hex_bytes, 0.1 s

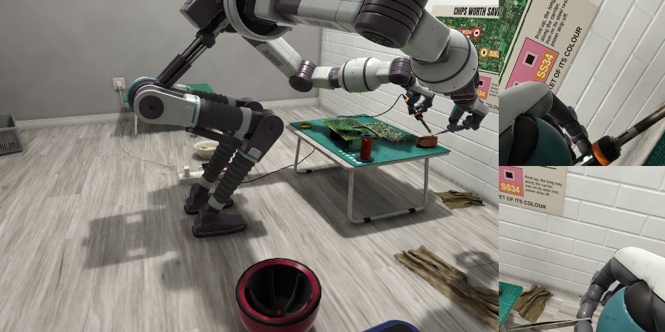R 700 409 1215, -4 93 37, 98 -3 20, 0, tips 26 48 133, 29 65 135, 9 56 79. L 722 440 1617, 7 87 50, -98 14 -12, 17, tips 22 -39 154, 32 -76 153, 5 -76 152. Base. Camera 843, -1 39 92, 100 2 0

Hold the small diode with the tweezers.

800800800800800800FEC8008008008008008008008008007F78487FB800800800FB7800800800800800800800800800800800800
